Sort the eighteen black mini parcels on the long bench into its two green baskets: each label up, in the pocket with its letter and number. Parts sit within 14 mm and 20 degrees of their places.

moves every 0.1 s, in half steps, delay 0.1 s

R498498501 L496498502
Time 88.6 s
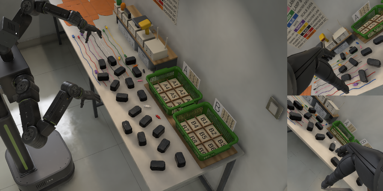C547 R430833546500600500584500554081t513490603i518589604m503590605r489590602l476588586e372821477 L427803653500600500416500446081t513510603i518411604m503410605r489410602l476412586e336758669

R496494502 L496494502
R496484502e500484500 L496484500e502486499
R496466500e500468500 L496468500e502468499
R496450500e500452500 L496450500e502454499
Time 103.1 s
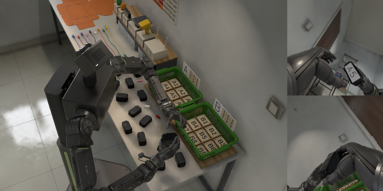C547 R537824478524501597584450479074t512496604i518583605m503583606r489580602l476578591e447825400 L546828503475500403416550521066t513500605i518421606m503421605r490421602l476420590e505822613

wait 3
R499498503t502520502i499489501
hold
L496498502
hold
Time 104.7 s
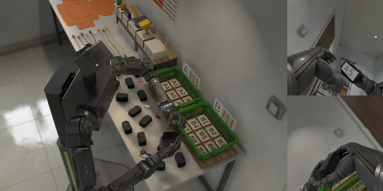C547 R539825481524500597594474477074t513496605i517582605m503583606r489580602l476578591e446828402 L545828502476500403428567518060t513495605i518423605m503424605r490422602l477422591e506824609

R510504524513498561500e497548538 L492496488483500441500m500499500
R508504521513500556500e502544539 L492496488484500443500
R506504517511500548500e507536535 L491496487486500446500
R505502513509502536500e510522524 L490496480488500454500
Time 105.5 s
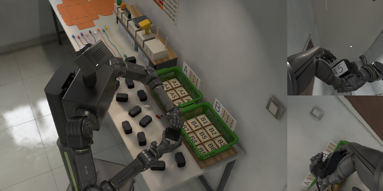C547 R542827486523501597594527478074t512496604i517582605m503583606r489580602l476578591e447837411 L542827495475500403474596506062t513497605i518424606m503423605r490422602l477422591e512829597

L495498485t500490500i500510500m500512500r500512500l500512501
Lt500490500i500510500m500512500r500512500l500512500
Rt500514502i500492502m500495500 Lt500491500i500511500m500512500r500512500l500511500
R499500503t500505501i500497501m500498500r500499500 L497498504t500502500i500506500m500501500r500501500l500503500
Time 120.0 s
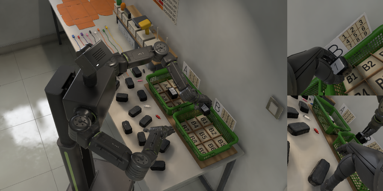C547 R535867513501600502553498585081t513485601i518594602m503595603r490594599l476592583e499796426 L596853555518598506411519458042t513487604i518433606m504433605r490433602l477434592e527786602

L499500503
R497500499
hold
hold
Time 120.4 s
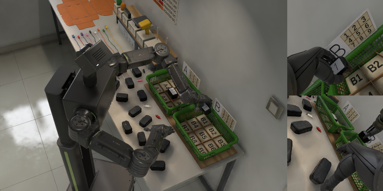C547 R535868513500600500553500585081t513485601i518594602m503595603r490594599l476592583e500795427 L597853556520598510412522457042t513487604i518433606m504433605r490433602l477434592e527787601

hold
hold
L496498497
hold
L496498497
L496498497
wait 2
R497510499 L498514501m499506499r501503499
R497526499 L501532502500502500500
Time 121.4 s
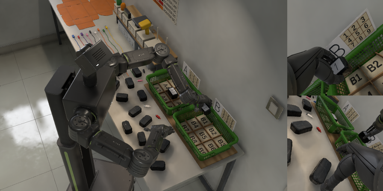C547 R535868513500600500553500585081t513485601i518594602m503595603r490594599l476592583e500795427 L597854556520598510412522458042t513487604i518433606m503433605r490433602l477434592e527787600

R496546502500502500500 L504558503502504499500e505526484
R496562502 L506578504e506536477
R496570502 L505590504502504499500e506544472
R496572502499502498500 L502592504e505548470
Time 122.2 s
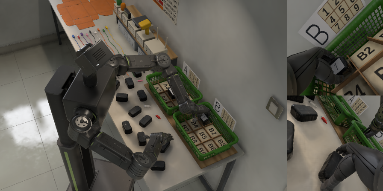C547 R534887513500600500554500584081t513487602i518589604m503592604r490592600l476588586e498809432 L598878557520597510411522460043t513488605i518433606m503433606r490433602l477434592e528799593

Rm500490502r500490502l501492504 Lt500501500i500498500r500499500l500498500
Rt500496499i500498501m500490501r500489500l500492503 L497500499t500502500i500498500m500498500r500498500
Rt500499500i500495502m500498501l499499501 L497486499t500502500i500498500m500498500r500497500l500497500
Rt499508502i500492502m500498501r499500500 L495470498t500503500i500497500m500497500r500497500l500497500
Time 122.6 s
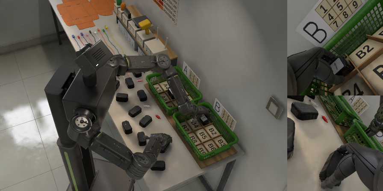C547 R535888514500600500554500584081t513486602i518584605m503582605r490581602l477575592e498809432 L598879557520597510411523460047t513490605i518430606m503431606r490431602l477432592e529799593

Rt499520504i500490501m500499500r500499500 L491446496m500498500l500497500
R496498497t499521504m500497500r500499500 L487428493497502499500t500502500i500499500r500499500l500497500
R497484499i500490501r501498500 L483410484490508498500i500501500e490452539
R497466499t500517503m500495500 L478402475479514499500m501500500e485450546
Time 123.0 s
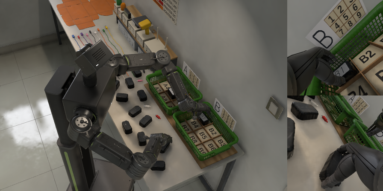C547 R534887513500600500554500584081t513490603i518583605m503584605r489583602l477577591e498809432 L596867556521597508411523461051t513492605i518429606m503429606r490429602l476428592e528794598

R499438498503502501500i499489502r501497501 L476406461466526499500
R499414494506504499500t500516503r500497501 L472418449453534500500t500503500i500497500m500497500r499497500l501498500
R505388479519514497500e485448445 L471432443446540500500t500507500i500492500m500493500r499492500l501495499
R511372465533524494500 L470440441444540500500
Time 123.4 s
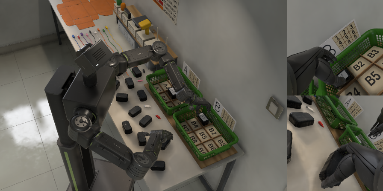C547 R535874512501600503557497582081t513490603i517584605m503584605r489583602l477577591e498802426 L592853547521596481405515473057t513495605i518426606m503426606r489425602l477425592e522788609

R518360452546532492500 L469448439444542500500l500495498
R519358445552538492500 L466454439443542498500
R521368440556540491500 L461462441444544495500
R520384438562540493500 L455470442444544495500
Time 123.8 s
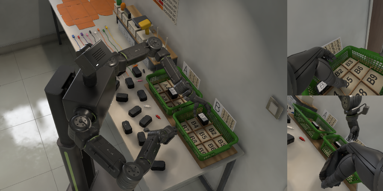C547 R539849505509595531572472564081t513490603i517583605m503584605r489583602l477577591e486800410 L587844535512583446401510494065t513500605i518422606m503422606r489421602l477422591e516788616

R517418437565538496500 L450478442445546494500
R513452437569534499500 L446486442444546492500
R508500436572528499500 L436488441445544490500
R501534436574522500500 L426488439444540488500
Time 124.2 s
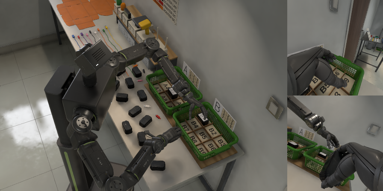C547 R542838495520575563582452532081t513490603i517583605m503584605r489583602l477577591e469811401 L577840524497561421403517517065t513500605i518422606m503422606r489421602l477422591e513795619

R493542438577516501500 L415482438442536487500
R488526441578510503500 L408478439438532484500
R483492446575506502500 L406472443438526484500
R480460452572504501500 L407470444441520485500
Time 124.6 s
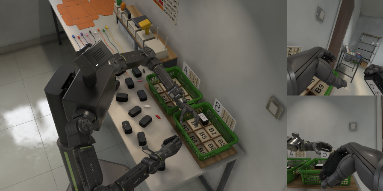C547 R541841485525541588584445502081t513490603i517583605m503584605r489583602l477577591e454823401 L562836512484532407410533527065t513500605i518422606m503422606r489421602l477422591e506814618

R479438459566502502500 L416470451446516487500
R480430465558500500500 L426474457452512489500
R483436475545498500500 L442480466462510492500
R486450482531498500500t499517502r501498500 L457486477472506494500
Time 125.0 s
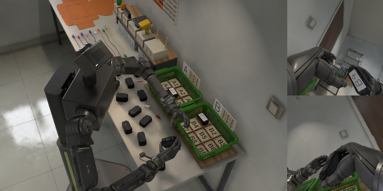C547 R538829479525508597584449483081t513490603i517583605m503584605r489583602l477577591e449824401 L549830504477506403415547523065t513500605i518422606m503422606r489421602l477422591e499828612

R491470491518500500500 L473492487
R495486496509500500500 L487496496
hold
L498498501
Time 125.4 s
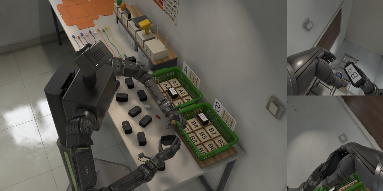C547 R537825478524500597584451479080t513492603i517585605m503585605r489584602l477577591e448824400 L546829502476500403416550521065t513500605i518422606m503422606r489421602l477422591e498831611

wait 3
Rt498514502i500487502r501496501
hold
hold
R498500505498500492500 L498498501501502506500
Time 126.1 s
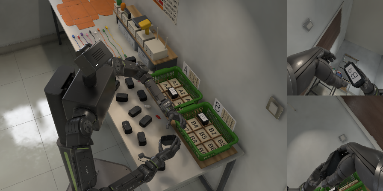C547 R537825478524500597584451479080t512491603i518584605m503585605r490584602l477577591e448824400 L546829502476500403416550521065t513500605i518422606m503422606r489421602l477422591e498831611

R500500509496502484500 L496498500502502513500
R501500515495502473500 L495496498503500523500
R501502520493502465500 L494496496504500529500
R500504527492502453500 L493494495507500539500
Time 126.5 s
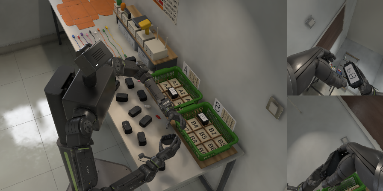C547 R538825480525499597577439480080t512491603i518584605m503584605r490584602l477577591e450827403 L545828502476499403411539522065t513500605i518422606m503422606r489421602l477422591e498830612

R502506530489502443500 L492494493508502547500
R503506532488504437500 L491492491509502556500
R503504532488504437500 L491492491510502560500
R502504530490504445500 L489492492510500560500
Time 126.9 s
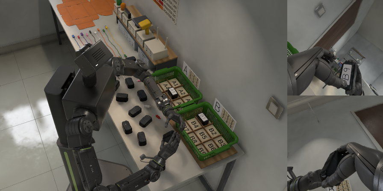C547 R538826485527496596549414483080t512491603i518584605m503584605r490584602l477577591e456833410 L544827500475496403403507524065t513500605i518422606m503422606r489421602l477422591e497829613

R500504527492502453500t500515502r500497501 L488492490510500555500
R499504521493502465500 L486494482508500546500
R500502513494500474500 L486496473506500533500e506518477
R499500507497500486500 L487498466503500519500e505524470
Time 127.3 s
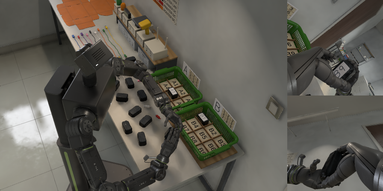C547 R539827489527494596526404487080t513491603i518584605m503584605r490584603l477577591e461835415 L543826498477493403406477524065t513500605i518422606m503422606r489421602l477422591e496831612

L489500465t500498500i500501500m500502500r500503500l500503501e503524467
L491500473t500492500i500507500m500508500r500509500l500509501e500522473
L493500486t500489500i500510500m500511500r500513500l499512501e501512484
Lt499489500i500510500m500512500r500512500l499510500e501506493
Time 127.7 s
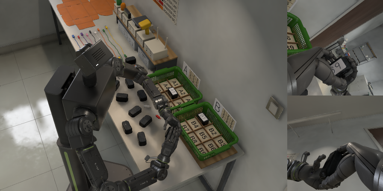C547 R539827489526494596524404487080t513491603i518584605m503584605r490584603l477577591e462835416 L541826493477493403406474524053t513493605i518428606m503429606r489429602l477431592e496835607

R498498501499500498500t499511502i499491501m500496500r501498500 Lt499490500i500510500m500512500r500512500l500496500
R499498503t498504501i500497501m500499500r500499500l500501500 Lt500501500i500501500m500501500r501500500l500497500
Rt498499500i500501500m500501500r500501500 L497498504t500493500i500501500m500501499r501501500
R501498502t498499500m500501500r500502500 Lt501485498i500504499m500502498r501501500l500498499
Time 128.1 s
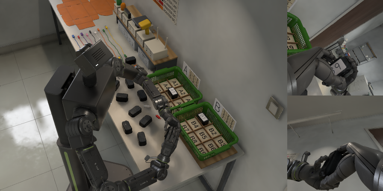C547 R539827490526494596523404488081t515490603i518586605m503585605r490584603l477578591e462835416 L541826493477493403406474524048t513492605i518431606m503432606r489432602l477430592e496835607

Rt498499500i500501500m500502500r500503500l500502499 Lt501480497i500508499m500505498l500499500
Rt498499500i500502500m500503500r500503500l500503499 Lt501482498
R497500499t498497499i500504499m500506499r500506499l500506497 L499498503t501482497i500511499m500509499r500503499
R494500488t498493496i500510496m500510496r500511495l500512493 L502498513
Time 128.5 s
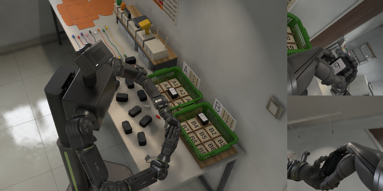C547 R539827490526494596523404488081t513486602i518589604m503588605r490588602l476582589e462835416 L541826493477493403406474524046t513489605i518431605m503431605r490431602l477428592e496835607

R486502473496498500500t499493496i500509495m500508497r500509496 L507500523l500499500
R474506471483492497500t500497498i500505497l500509494 L526518516504504500500
R460510475469482496500t500501500 L547538500508506498500
R448516482455472491500t500503501i500499500 L568556483513506498500
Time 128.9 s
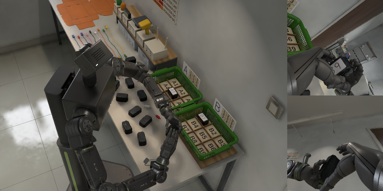C547 R535828486522502597523403497081t513481599i518597600m503596602r490597599l478589585e460831411 L545829495475495403407474525046t514490605i518432606m503432606r489432602l477427592e501829610

R443520484444466491500t500507503i500496502m500497502r500497502l499500500 L579560478518506500500
R437522487436464490500t500507503i500498501m500499500r500495503 L586556479532506502500
R434524493432464490500t500512504i500497501m500497500 L592546487547504500500
R436526501430466491500t500502501i500497502m500497501 L591530498564502501500e601338439
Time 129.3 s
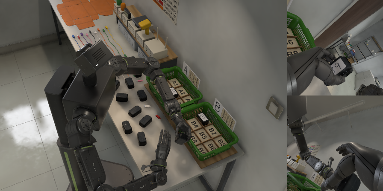C547 R524833483504536593514407535081t513489603i518594601m503594602r490593601l477588586e460819401 L560840491471510405408469525046t514490605i518432606m503432606r489432602l477427592e519811604

R438528511427466490500t500503500i500498501 L590516508572500501500e581344434
R447532523427470488500t500496499i499500500m500500501 L582506515577496501500t499481497m501507499e557376435
R450536534427474488500t501500500i500499500 L569504516576492499500e539414435
R456542550424480487500t500507502i500495502m500499500 L557508516576488495500
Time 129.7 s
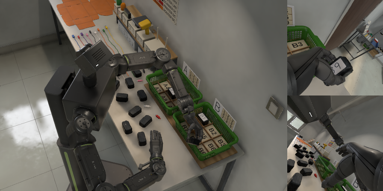C547 R514841486492572569499431572081t513489603i517592602m503593604r490592601l477588586e464806397 L575844493472548417408461508046t513490605i518432606m504432606r489432602l477427592e530789593

R459548566424482487500t500499500i500501500m500499500 L550512515576484490500
R461556587427484485500t500505502i500498501m500497501 L545516513574480487500
R464566606432486485500t500494498i500501500m500499501 L540520513572478483500
R465570617444490486500 L535524511568476479500e514468401
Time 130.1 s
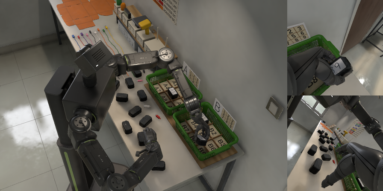C547 R508852499493595530486469594081t513493604i518590603m503591604r490592602l477588586e481794404 L584848497484581444407469482046t513490605i518432606m504432606r489432602l477427592e534780580

R470570617453492488500 L529526512565476478500
R472560604463494490500 L523524511558478477500
R477552588471494492500e583458642 L515520508548482480500
R481538568481496494500e549496601 L508516503537486484500
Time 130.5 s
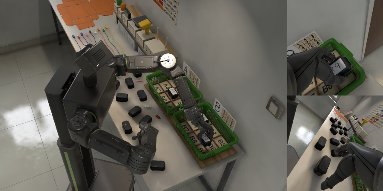C547 R504864517498600505481495598081t513488602i518590604m503591605r490592601l477588586e503781431 L590853501500597475408490462046t513490605i518432606m504432606r489432602l477427592e536777564

R487526549489498497500 L503514501526490489500
R490514530e510522529 L501510497517494494500
Re504516512
R496502505499500498500
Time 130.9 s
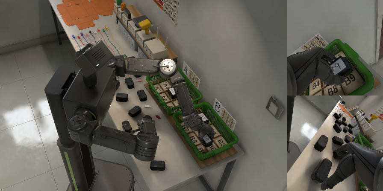C547 R502867523500600500480500598081t513488602i518590604m503591605r490592601l477588586e506783439 L592855501506599487410500457046t513490605i518432606m504432606r489432602l477427592e535778558

hold
hold
R497498499 L496498500
R497500499 L496500500
R497516499e495532491 L497514499t501481497i499509499m500507498
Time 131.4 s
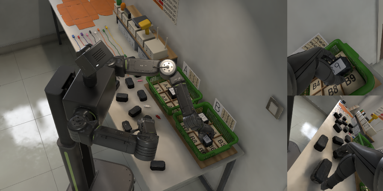C547 R502867523500600500480500598081t513488602i518590604m503591605r490592601l477588586e506783439 L591855501506599487410500457046t513490605i518432606m504432606r489432602l477427592e535779558

R496536500e491560487 L497532499e503532496
R494562501e486590485 L497558499498502501500e499556494
R494576501e478604487 L497578499e496576497
R496574500e474598489 L498590501498502501500e494584492
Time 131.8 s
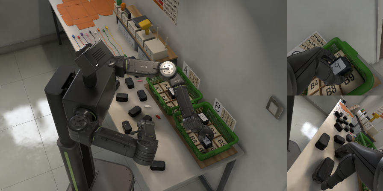C547 R502875523500600500480500598081t513488602i518590604m503591605r490592601l477588586e504796437 L591862501505599487410499457046t514490605i517432606m503432605r489432602l477427592e535786557

R496560500t500502501i500498501m500497501r500496501l500498501e474580489 L496592502500502500500
R496538500t500508503i500493502m500492501r500491501l500493504e478558493 L496576502
R497520499t500511502i500489501m500488500r500488500l500490505e486534494 L496558502t500486498i500507499m500505499r500502500
R498506501t500510501i500490501m500488500r500488500l500489504e491518496 L497534499t500495500i500502500m500502500r500501500
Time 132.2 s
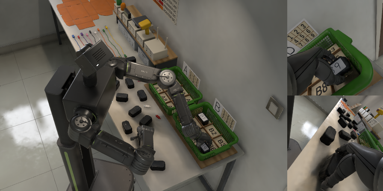C547 R502885523500600500480500598081t513491604i518586605m503586606r490586602l477583588e500808435 L591878501504599487409499458046t514490605i517432606m503432605r489432602l477427592e534797554

Rt500497499i500501500m500493500r500489500l500489503e496508497 L497518499t500501500i500499500m500499500r500499500
Rt500508502i500499501m500500501r500499500l500501500 Lt500501500i500499500m500499500r500498500
R498498501t499517503i500495501m501500500r500499500 L498500501t500501500i500498500m500497500r500497500l500499500
R499484498t500527504i500490502 L498486501t500502500i500497500m500497501r500497500l500498500
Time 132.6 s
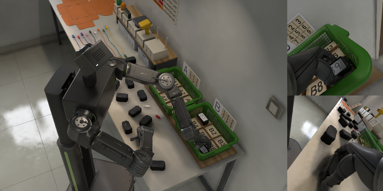C547 R501885523500600500480500598078t513492604i518582606m503581606r489579602l477576591e500809435 L591881501505599487409499458049t514493605i517430605m503431605r489431602l477427592e533799553

R500464500t499522503m500496500 L498470501t500502500i500497500m500496501r500497500l500498499
R499434498503502501500t499518502i499490502m500494500r501496501 L498442501m500497500
R500408496506504504500i499487502e503448471 L496420502498502501500l500501500
R510382484516512510500 L493404499489508501500t499500500
